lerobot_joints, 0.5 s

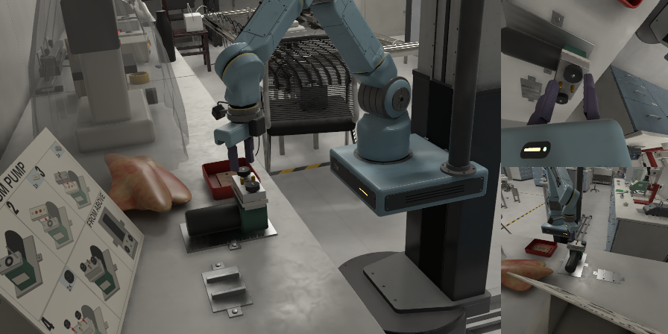R joints -19 32 16 91 -29 69 -108, 522 268 138, -1 0 -100, -80 -61 1, 40. Torso joints 399. Camera 754 1292 570, -21 -89 -40, -96 26 -8
{"j1.pos": -19.3, "j2.pos": 31.5, "j3.pos": 16.0, "j4.pos": 91.4, "j5.pos": -28.7, "j6.pos": 69.3, "j7.pos": -108.1, "grip.pos": 56, "t1.pos": 399.1}

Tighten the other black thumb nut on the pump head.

{"j1.pos": -11.2, "j2.pos": 35.0, "j3.pos": 26.5, "j4.pos": 90.8, "j5.pos": -36.3, "j6.pos": 68.8, "j7.pos": -156.9, "grip.pos": 56, "t1.pos": 399.3}
